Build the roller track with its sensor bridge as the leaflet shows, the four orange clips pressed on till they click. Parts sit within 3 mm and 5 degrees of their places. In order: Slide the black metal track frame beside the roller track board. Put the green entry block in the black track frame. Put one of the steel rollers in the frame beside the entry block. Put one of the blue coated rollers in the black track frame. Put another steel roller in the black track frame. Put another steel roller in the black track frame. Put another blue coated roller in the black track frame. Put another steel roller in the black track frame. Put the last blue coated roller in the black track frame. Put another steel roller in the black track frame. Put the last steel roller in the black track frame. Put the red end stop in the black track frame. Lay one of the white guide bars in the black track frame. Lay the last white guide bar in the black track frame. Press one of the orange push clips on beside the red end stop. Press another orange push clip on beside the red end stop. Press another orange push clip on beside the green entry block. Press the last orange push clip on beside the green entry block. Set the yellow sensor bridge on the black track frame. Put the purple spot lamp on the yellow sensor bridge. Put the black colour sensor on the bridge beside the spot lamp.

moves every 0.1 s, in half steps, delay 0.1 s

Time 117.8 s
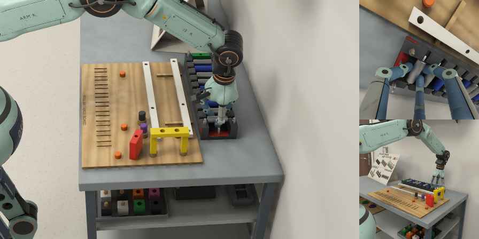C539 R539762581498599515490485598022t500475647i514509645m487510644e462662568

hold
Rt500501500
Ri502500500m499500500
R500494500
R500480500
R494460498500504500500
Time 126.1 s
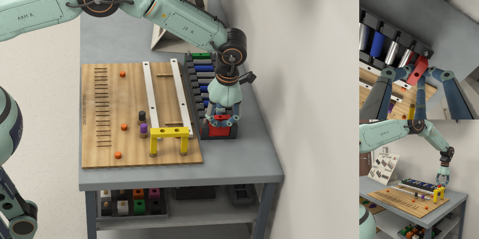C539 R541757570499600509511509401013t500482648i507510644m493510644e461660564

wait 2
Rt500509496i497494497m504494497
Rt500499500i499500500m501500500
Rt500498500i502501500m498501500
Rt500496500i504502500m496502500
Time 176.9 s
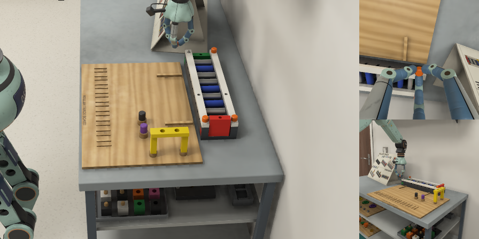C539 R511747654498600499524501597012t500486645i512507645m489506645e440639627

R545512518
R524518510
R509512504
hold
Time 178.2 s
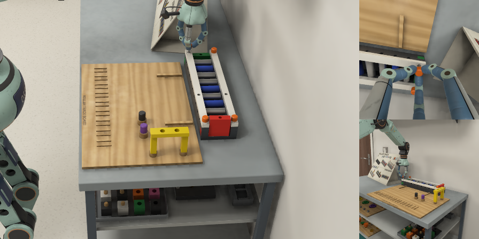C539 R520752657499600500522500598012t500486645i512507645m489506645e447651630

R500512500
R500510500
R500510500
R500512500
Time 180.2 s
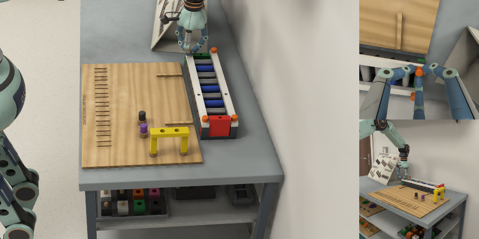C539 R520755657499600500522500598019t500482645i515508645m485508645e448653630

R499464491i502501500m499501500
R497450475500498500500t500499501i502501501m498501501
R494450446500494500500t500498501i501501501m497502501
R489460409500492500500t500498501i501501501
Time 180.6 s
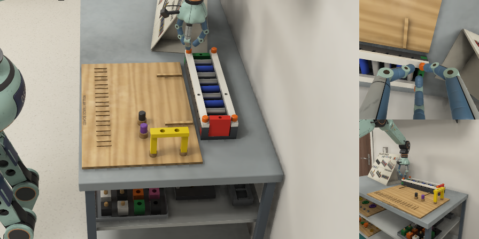C539 R519747654499600500521500598023t500481646i518509646m484509646e446648628

R486474384500490500500
R483484377500488500500i500501500
R483490377500488500500
R483492375500488500500
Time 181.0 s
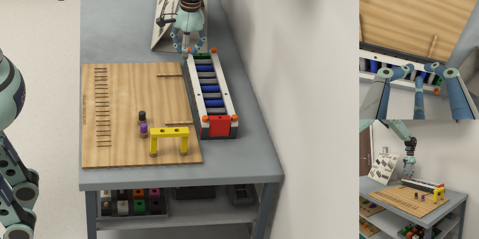C539 R516742629500600501513500599026t500479646i518510647m482510646e441638617

R484492373499488502500
R484494373499488502500
R484492373500488500500
R483492375498488499500
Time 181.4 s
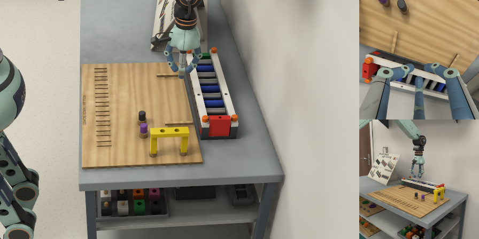C539 R513740601499600501504499600026t500479646i518511647m482510646e439633604

R483492375498488499500
R483494375498488499500
R483494375500488500500
R484498379499488502500
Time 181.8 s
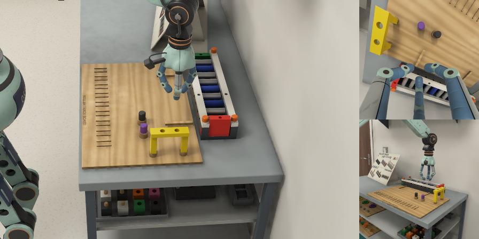C539 R509738570500600501493499600026t500479646i518511647m482510646e436632588

R487506393497490501500
R489514414498492499500
R491520441
R496522468498498499500
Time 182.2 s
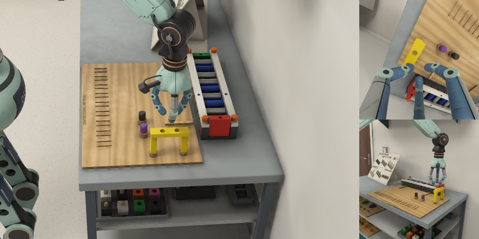C539 R507740552500600501487499599026t500479646i518511647m482510646e436634580

R499520487
R500510496
hold
hold
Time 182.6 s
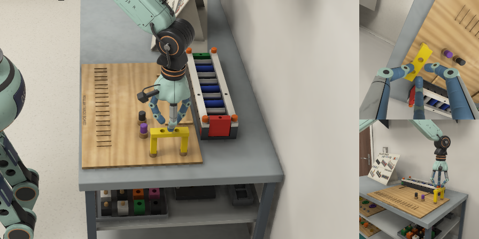C539 R506744549500600501487499599026t500479646i518511647m482510646e437636578

hold
R501514503t500488500i510506500m489506500
R502530501500498500500t500486500i512507500m488507500
R500534500t500488500
R500528500
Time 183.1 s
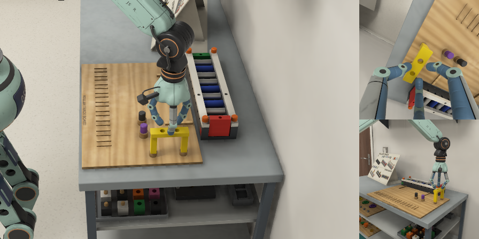C539 R506747550500600501486500599042t500470647i524514647m475514646e438637577

R500516500
hold
hold
hold
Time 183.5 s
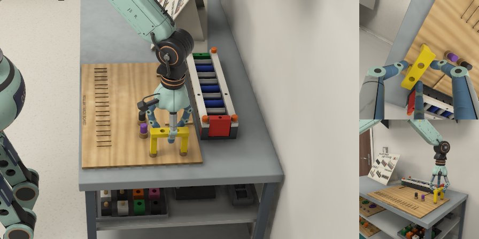C539 R506750550500600501486500599053t500465647i530518647m470517646e439639577

Rt500512500i489494500m510494500
hold
Rt500512500i489493500m510494500
Ri493495499m507496500
Rt500505498i495496497m505496498
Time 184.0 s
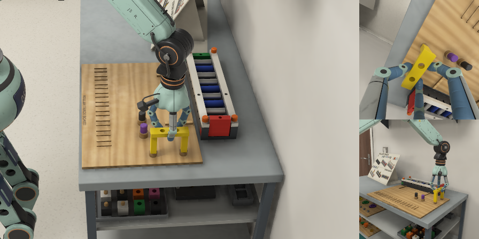C539 R506750550500600500486500599035t500474647i522513647m478513647e439639577

Rt500510495i489492494m510493494
Rt500515493i485490491m514490491
Ri488490493m511491493
Rt500517493i490489494m509490495
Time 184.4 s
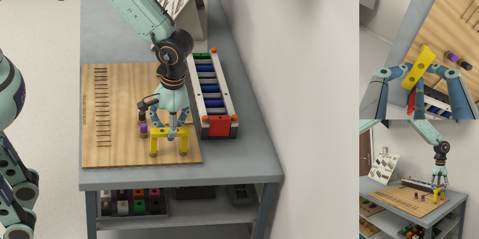C539 R506751550500600500486500599028t500475647i516512645m483512645e439639577

Rt500515494i493489496m507490496
Rm507489496
Ri494488496m506489496
hold
Ri495487495m506488495
hold
R500494500
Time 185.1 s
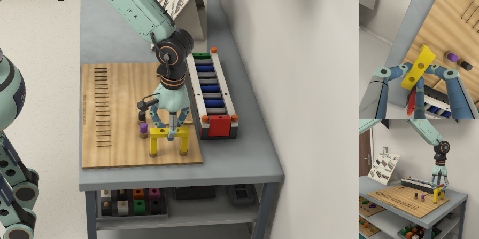C539 R506751550500600500486500599026t500474647i515511645m484511645e439639577

R500486500t500517493i495488496m505488496
R500474500
R500462500i496488496m504488496
R505446509
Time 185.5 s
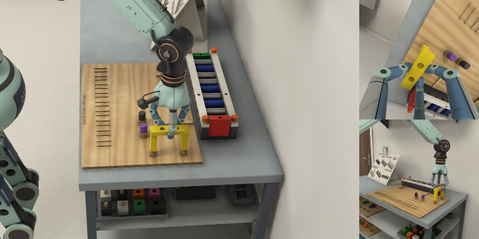C539 R506747550500600500486500599026t500474647i515511645m484510645e437637578

R513430522
R525428545i498487496m503488496
R537438569
R551460589
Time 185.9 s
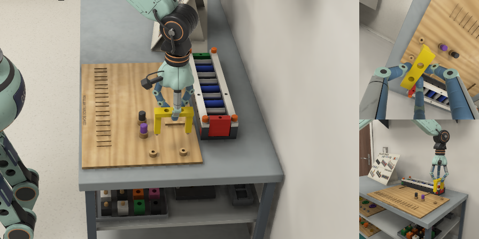C539 R509734554500600500486500599026t500474647i515510645m484510645e435633581

R559480601500502500500
R561496606t500517494i488492493m511493494
R562500609
R561504606
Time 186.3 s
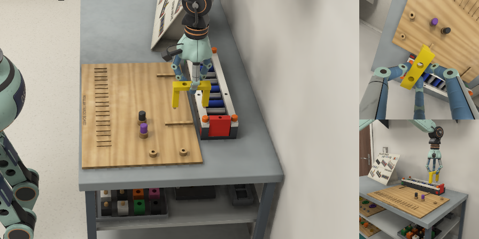C539 R521728575500600500487500599026t500474647i515510645m485510645e440636591

R557508600501500498500
R549516587i492490494m507491495
R541526570
R526530547i493489495
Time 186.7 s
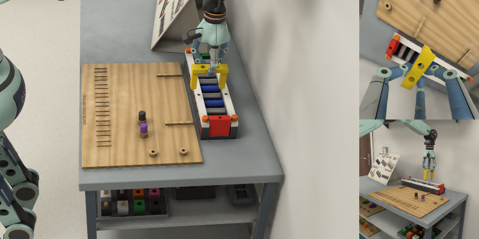C539 R533730597500600500487500599023t500475647i512512644m487512644e448646600

R514528523
R505520509
Ri494489495m506490496
hold
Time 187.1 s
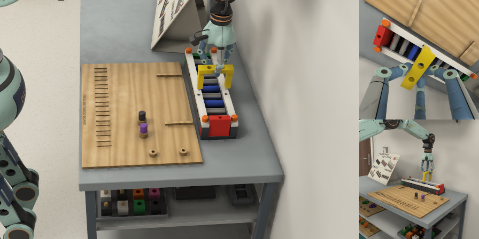C539 R537736604500600500487500599023t500475647i512511644m488511644e452653603

R500500500
hold
R500502500496500499500
R499506502492500499500
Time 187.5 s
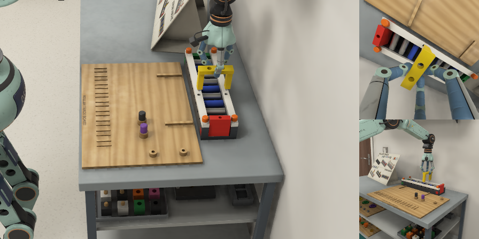C539 R537736604501600500487500599023t500475647i512511644m488511644e452652603

R499508502490500498500t500516493i494488495m505489496
R500510500492500499500
R500510500494500498500
R499512502
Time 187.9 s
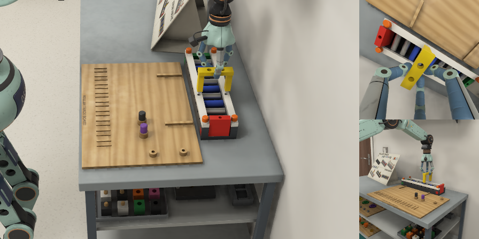C539 R537738604502600494487506599023t500474647i512511644m487510644e452652605

R499512502
R500512500
R500510500i495489496m504490496
R500510500
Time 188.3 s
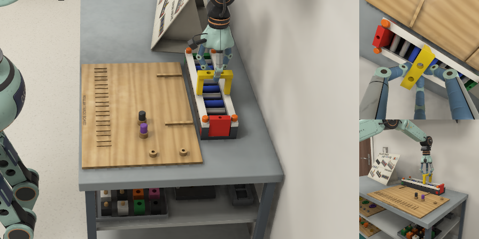C539 R537741604502600493487507599023t500474647i512510644m487510644e452653605

R500508500
hold
R500500500
hold
Rt500517493i496488496
